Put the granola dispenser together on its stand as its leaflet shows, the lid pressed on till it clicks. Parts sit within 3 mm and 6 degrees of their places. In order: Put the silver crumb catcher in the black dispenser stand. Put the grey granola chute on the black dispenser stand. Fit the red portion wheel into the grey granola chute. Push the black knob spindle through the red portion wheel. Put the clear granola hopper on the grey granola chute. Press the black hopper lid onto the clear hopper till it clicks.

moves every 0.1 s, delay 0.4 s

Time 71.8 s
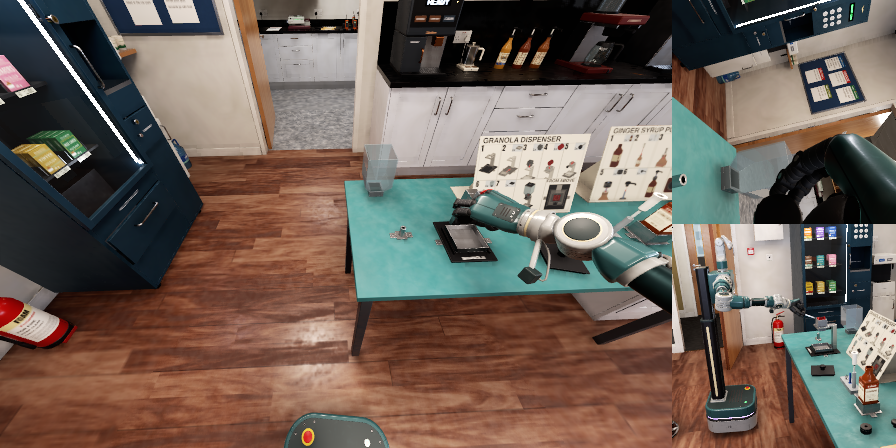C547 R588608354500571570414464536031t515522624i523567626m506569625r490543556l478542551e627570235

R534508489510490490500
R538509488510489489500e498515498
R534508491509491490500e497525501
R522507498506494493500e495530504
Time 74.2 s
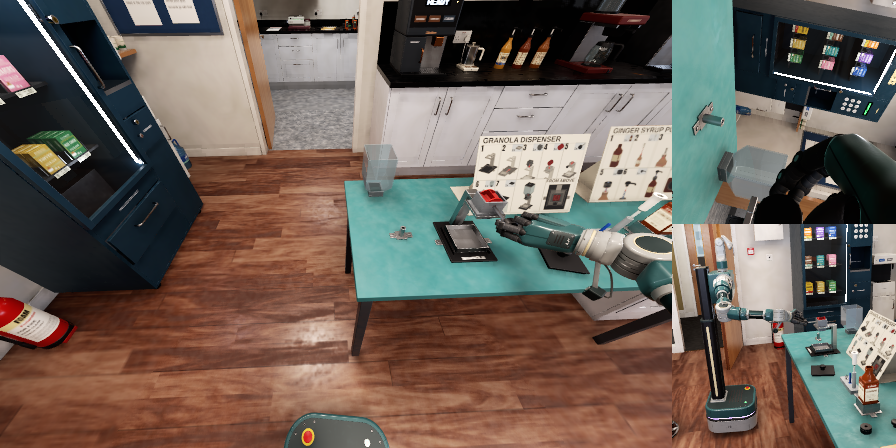C547 R617615352492547588401488498031t515522624i523567626m506569625r490543556l478542551e623585234

R499499505
R499499504
R499499504
R498499505
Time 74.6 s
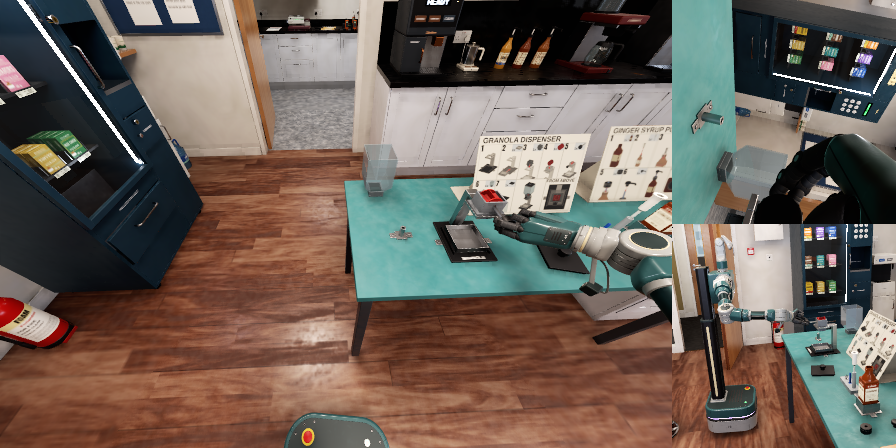C547 R617615354492547588401487497031t515522624i523567626m506569625r490543556l478542551e622589237

R498499505
R498499505
R499498504
R498499504
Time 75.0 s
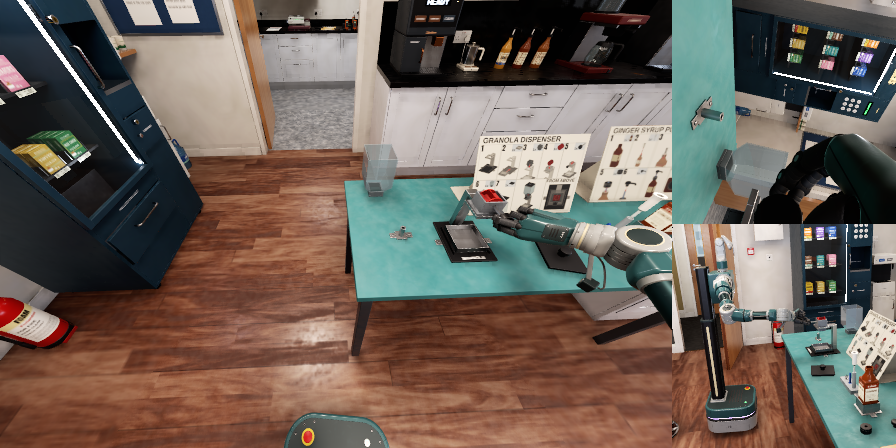C547 R617615357492547588401488497031t515522624i523567626m506569625r490543556l478542551e621590240

R498499505
R498499505
R499499505
R499499504500500499500
